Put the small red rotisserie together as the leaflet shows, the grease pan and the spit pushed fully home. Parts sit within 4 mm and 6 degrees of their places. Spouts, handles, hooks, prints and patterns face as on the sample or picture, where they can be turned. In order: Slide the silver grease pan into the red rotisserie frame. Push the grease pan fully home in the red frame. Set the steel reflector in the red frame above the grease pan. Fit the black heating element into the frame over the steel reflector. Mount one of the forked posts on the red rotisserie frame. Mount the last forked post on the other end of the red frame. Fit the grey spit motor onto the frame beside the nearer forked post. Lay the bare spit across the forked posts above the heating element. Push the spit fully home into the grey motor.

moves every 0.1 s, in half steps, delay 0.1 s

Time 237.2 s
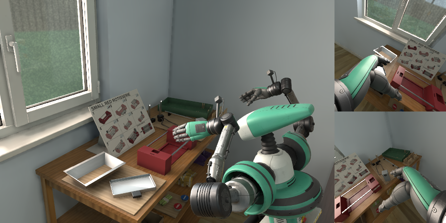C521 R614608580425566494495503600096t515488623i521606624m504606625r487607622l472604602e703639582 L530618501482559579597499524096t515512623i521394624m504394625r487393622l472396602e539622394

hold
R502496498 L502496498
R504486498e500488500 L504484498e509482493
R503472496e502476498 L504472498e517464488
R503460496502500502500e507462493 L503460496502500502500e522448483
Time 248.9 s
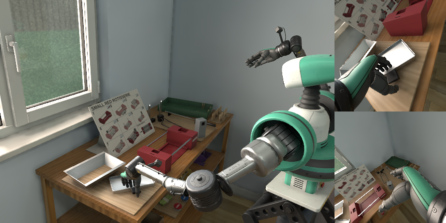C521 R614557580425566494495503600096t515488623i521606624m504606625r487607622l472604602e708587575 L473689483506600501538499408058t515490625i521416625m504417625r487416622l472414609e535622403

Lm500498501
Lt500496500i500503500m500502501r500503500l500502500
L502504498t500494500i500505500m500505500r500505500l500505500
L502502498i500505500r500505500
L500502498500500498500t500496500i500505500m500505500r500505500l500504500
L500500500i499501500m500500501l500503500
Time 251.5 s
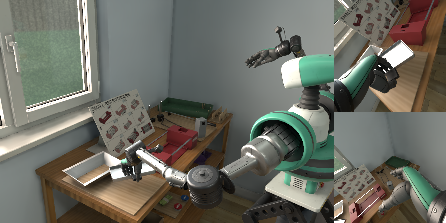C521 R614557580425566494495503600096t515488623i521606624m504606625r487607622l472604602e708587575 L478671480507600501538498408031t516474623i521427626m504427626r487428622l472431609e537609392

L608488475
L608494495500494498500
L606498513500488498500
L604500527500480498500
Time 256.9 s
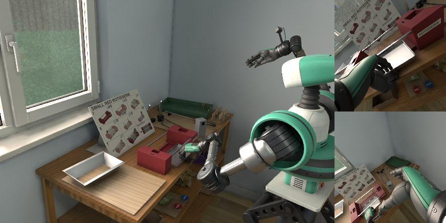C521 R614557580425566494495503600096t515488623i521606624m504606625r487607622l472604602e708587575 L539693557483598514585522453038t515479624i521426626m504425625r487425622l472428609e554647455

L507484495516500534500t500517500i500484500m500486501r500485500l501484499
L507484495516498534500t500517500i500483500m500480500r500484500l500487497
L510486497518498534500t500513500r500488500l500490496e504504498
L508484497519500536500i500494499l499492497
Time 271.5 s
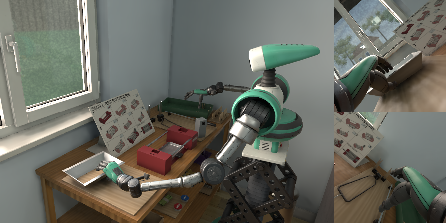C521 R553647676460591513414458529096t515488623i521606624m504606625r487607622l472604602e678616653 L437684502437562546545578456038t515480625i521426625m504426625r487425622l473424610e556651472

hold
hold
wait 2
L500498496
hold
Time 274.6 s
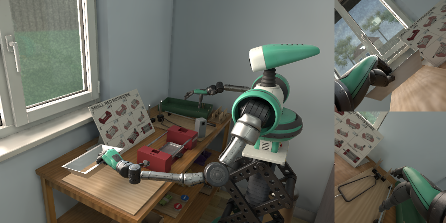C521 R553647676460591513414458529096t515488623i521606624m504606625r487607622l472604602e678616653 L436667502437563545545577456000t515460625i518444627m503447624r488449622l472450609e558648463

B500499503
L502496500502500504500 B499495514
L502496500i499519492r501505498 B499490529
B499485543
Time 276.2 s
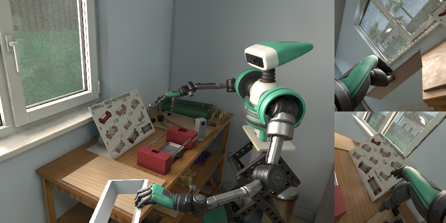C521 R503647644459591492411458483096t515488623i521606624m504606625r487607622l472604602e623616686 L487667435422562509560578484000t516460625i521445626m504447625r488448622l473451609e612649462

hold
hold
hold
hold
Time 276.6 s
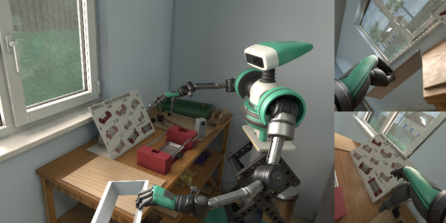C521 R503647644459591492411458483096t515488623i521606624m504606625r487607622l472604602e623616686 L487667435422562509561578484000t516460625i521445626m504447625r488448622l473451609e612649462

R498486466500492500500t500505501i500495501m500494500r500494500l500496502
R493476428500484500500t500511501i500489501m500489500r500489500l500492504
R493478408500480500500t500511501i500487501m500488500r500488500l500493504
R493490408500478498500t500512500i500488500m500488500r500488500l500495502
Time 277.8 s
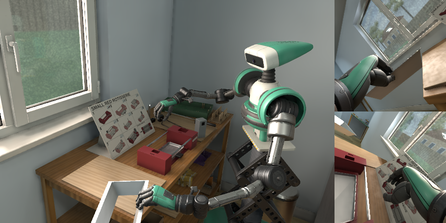C521 R499651602465591479421459454028t515523625i521566626m504567626r488567622l472573610e603634671 L487667435422562509561578484000t516460625i521445626m504447625r488448622l473451609e612649462

Rt500501499i500496499r500497500l500495500
Rt501510497i500491498m500496499l500496500
Rt500503500i500499500m500498500
Rt500505499i500498499m500498499l500499500
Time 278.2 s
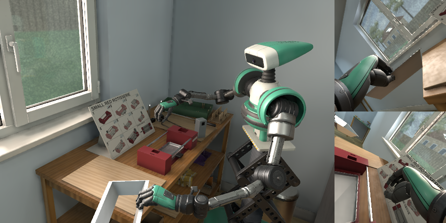C521 R499651602465591479422459453013t516532623i521558625m504561625r488562622l472564609e603633672 L487667435422562509561578484000t516460625i521445626m504447625r488448622l474450609e612649462

Rt499497501i500503500m500501500
Rt499500500i500501500m500499500 L505474507500502502500
Rt500506499i500497500m500498500 L509436523500506502500
Rt500499500i500502500m500501500 L517412542498508502500
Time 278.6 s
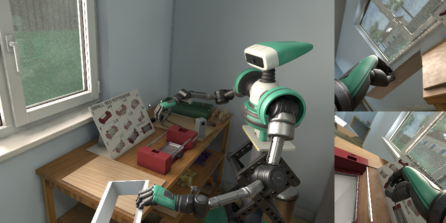C521 R499651602465591479422459453013t515533624i521560625m504561625r488562622l472564609e603633672 L487664436422562509560578483000t516460625i521445626m504447625r488448622l474450609e615648460

Rt501504500i500499500m500499500 L524416564498510502500
Rt500497501i500503501m500501500 L530432581500510502500e550474462
L532446593500510502500e548472464
L532456597500512502500e541472471
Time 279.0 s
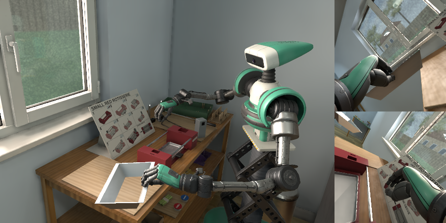C521 R500651602465591479422459453011t515535624i521561625m504561625r488562622l472564609e603633672 L492648451423562514559578478000t516460624i521445626m504447625r488448622l474450609e625642451

L532462599500512502500e533470474
L532466599498510502500e525462471
L533474601499510504500e518450464
L533480603500512504500e503430457
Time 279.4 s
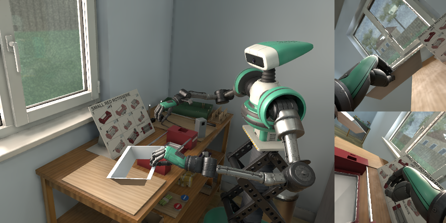C521 R499651602465591479422459453013t515533624i521561625m504561625r488562622l472564609e603633672 L497641469424563518558577474000t516460624i521445626m504447625r488448622l474450609e630635446

L533482607500512502500e482408456
L533486607500512502500e471406463
L536486614502514504500t500471486i498521491m501504498l500501500e465426476
L536490610500512502500e469476496
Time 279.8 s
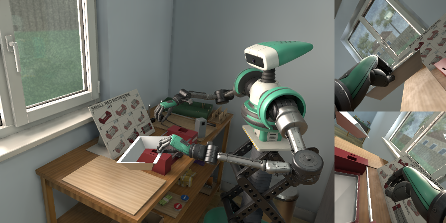C521 R499651602465591479422459453013t515533624i521561625m504561625r488562622l472564609e603633672 L505638494425562525554578468000t516460624i521444627m504447625r488448622l474451609e626612435

L531492607500510502500e471514508
L533496607500512502500e469528514
L533500605500512504500i495518492l500502499e470536516
L533504605500512504500e465544523
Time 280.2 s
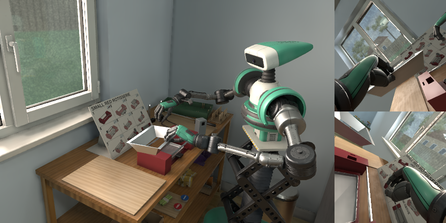C521 R500651602465591479422459453013t515533624i521561625m504561625r488562622l472564609e603633672 L511639513427562529552578464000t516460625i524447626m505447625r488447622l473450609e622614437

L531508603500510504500e463550527
L531514603500510502500e464554533
L533518601500512502500e464556539
L532524599500512502500e469560544
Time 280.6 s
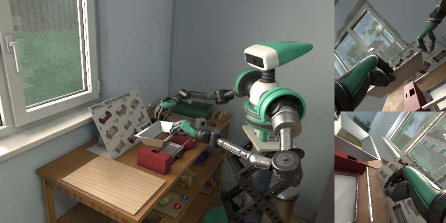C521 R499651602465591479422459453013t515533624i521561625m504561625r488562622l472564609e603634672 L517642535429562534549578460000t516460625i523446626m505447625r488448622l473451609e614624442

L530532595500510504500e472562550
L527544587500510504500e482562553
L526558577500510502500i497520491m500503499l502501499e495562555
L520564562500510502500e508558549
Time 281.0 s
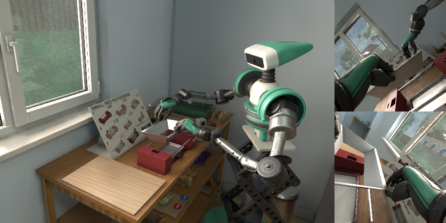C521 R499651603465591479421459453014t513532624i521561625m504561625r488562622l472564609e603633672 L523650556431562539545578456000t516460625i523446626m505447625r488448622l473451609e607636452

Rt507502501 L513562543500510502500t501470486r500501499l499499501e517550542
Rt506503500 L507548521m500499500l498498501
Rt507503500i500498499 L501522508
Rt508503500 L498506502m500504497l499500500
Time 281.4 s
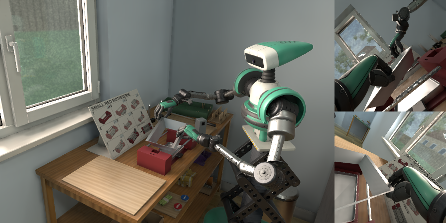C521 R499651603465591479421459453016t511531624i521563626m504561625r488562622l472564609e603633672 L527663565433562542543578453000t516460625i519445626m505449624r488451620l474451609e611647460

Rt509502500i500497499
Rt509502500
R506502497t509502500
R506506503t510502500i501496499 Lt499470486m500502499
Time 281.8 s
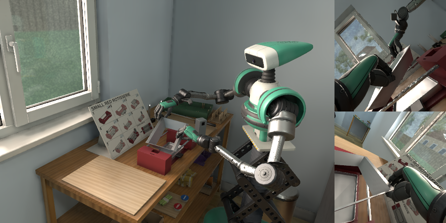C521 R499651603465591480421459453015t512532624i521563625m504561625r488562622l472564609e603633672 L527664565433561542542578454000t516460625i518445626m504450623r488451620l473451609e612647461

R507510509
R508512513t509503500
R508512515
R506512515 L500498500
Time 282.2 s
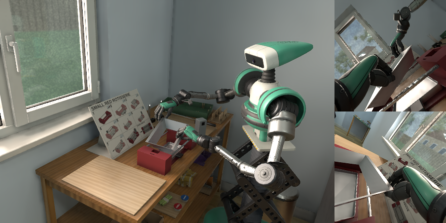C521 R500653606465591479422459453015t516532625i522562625m504561625r488562622l472564609e605632673 L526664565433561542542578454000t516460625i519445626m504450623r488451620l473451609e611647461

R506512515
R504512518t502502499 Lt498471486
R502510520t500501499i499500500
R501510522t498501500i499502501
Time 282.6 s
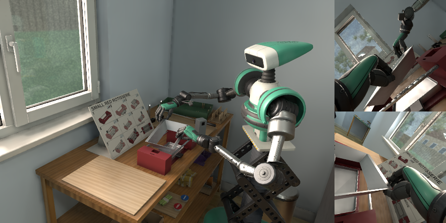C521 R501656610465591479422459453011t521534624i522559625m504561625r488562622l472564609e608631676 L526664566434562543543578454000t516460625i519445626m504449624r488451620l473451609e611647461

R497506523t497500500
R491500523t496500500
R487494524t496500500
R485494524t497499500
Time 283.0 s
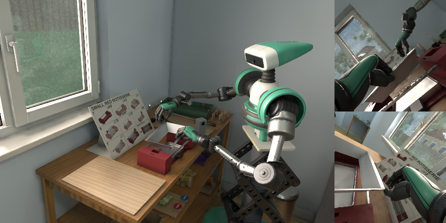C521 R499657614465591479422459453013t518534624i521561626m504561625r488562622l472564609e608629677 L526664565434562542543577453000t514460625i519445626m504447624r488449621l473451609e610647461

R488494518 Lm501507496r501505498
Rt499499500
hold
Lr500506497l500501500
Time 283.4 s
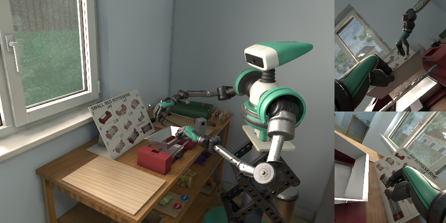C521 R497656617465591479422459453014t515533624i521561626m504561625r488562622l472564609e608628677 L526664565434562542543577453000t514460625i519446626m505447625r488447622l472450609e610647461

R500500500
R500500500 L500496500502500502500
hold
Lr501507497
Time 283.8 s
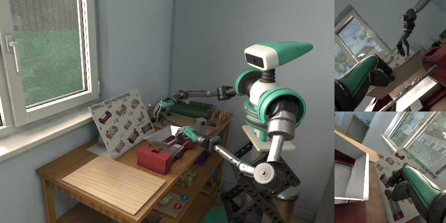C521 R497657617465591479422459453014t515532624i521561626m504561625r488562622l472564609e608628677 L526664565434562542543577453000t514460625i519446626m505447625r487447622l472451609e611647461

R504500487 L502498500500498502500
R512502466 L504502500502496500500
R516504450 L506506499502494498500t501472487l499499500
R517504443502502500500 L506508497502492498500
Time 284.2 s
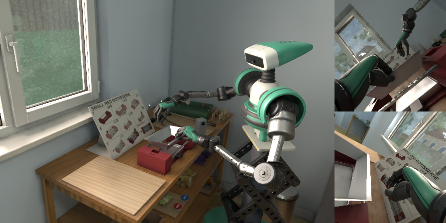C521 R498657614465591479422459453014t515532624i521561626m504561625r488562622l472564609e607630676 L526665565434562542544577454000t514460625i519446626m505447625r487448622l472451609e611647461

R517502443 L506508497500490500500i500520491r502507496l501500500
R517504443 L506508497500490500500
R513504458 L506504499500494500500i499519492l501501500
R507500479 Li496515494r501506497
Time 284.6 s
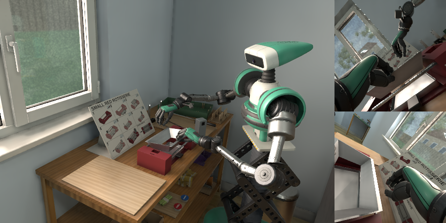C521 R502658601465592480421460454014t515532624i521561626m504561625r488562622l472564609e606636671 L528667565432564537549576457000t515461625i524448626m505447624r488448621l473450609e613649462

hold
L500498500t502471487i501519491
hold
R500504500 L500498498502502502500
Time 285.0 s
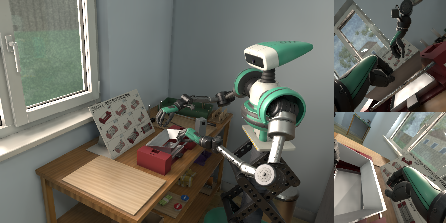C521 R502658600465592480421460454014t515532624i521561626m504561625r488562622l472564609e606637670 L528668565432564536549576457000t514460625i518445626m505447624r488449621l473451609e613649463

R500514502 L500502498502506504500i502520491m500507496
R500522502 L500506496502510504500
R500526502498500502500 L501506496502512504500
R502520502 L502504498502510504500i499518493
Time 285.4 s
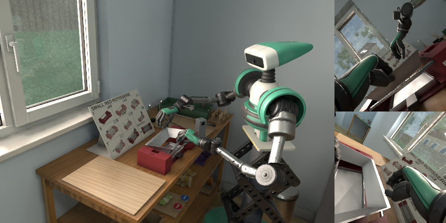C521 R502661600465591480421460454014t515532624i521561626m504561625r488562622l472564609e607638670 L527669564434563540546577455000t515460625i521446626m505448624r488449621l473451609e614649462

R502508500
L502498500i496515494r501506497
Li493512495
Li495513494
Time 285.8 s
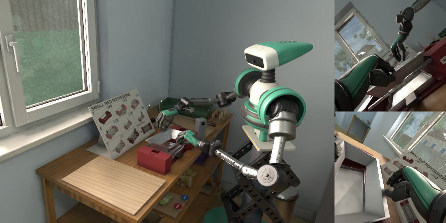C521 R502663600464591479421459454014t515533624i521561626m504561625r488562622l472564609e607638670 L528670564435562543544577454000t515461625i523447626m505448624r488448621l473451609e615649462

Li498517492
Li498520491
L500494502
hold
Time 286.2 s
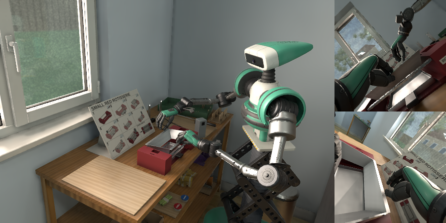C521 R502663600464591479421459454014t515533624i521561626m504561625r488562622l472564609e607638670 L528670564435562543544577454000t515460625i521446626m505448624r488449621l473451609e615649462

hold
hold
R502516500 L502502500496502502500
R502532500 L502508500494502501500
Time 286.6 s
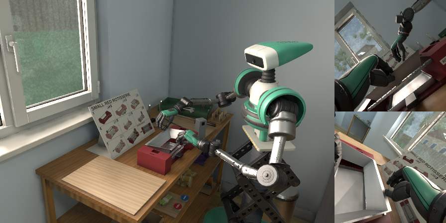C521 R502664600464591479422458454014t515533624i521561626m504561625r488562622l472564609e607638670 L528670564435562543544577454000t515460625i520445626m505448624r488450620l473451609e614649462

R502536500 L502510500
R500526500 L502508500498500502500
R502516500 L502504500
Rt499496501
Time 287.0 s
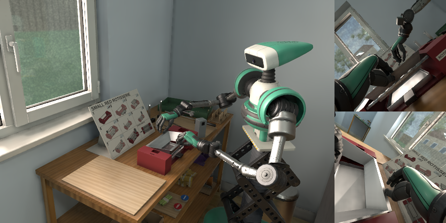C521 R502669600464591479422458454010t515536623i521561626m504561625r488562622l472564609e608640669 L528672564435564541544576451000t515460625i520445626m505448624r488450620l473451609e614649461

Rt500494502
Rt500492503
Rt500491503 Lt500498499i500502499m500494500r500492502l499495500
Rt500490503 Lt500499500i499494501r501494500
Rt500489502 Lt500499500i498494501m501494500r502494500l498492502
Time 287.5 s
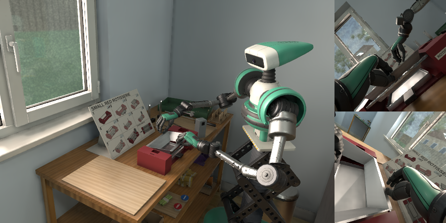C521 R502669600464591479422458454009t515538623i521561626m504561625r488562622l472564609e608640669 L528672564435564541543576451003t515462625i520443627m505444624r489445621l473448609e614649462

R500510502t500488502 Lt500499500i497494500m501494499r501493500l497490502
Rt500487503 L498500502500500498500i499494500m500494499r500492501l498491501
Rt500486503 Li501494500m500493500r499491502l499492500
Rt500485503 Li502492501m500491501r499491501l500491500
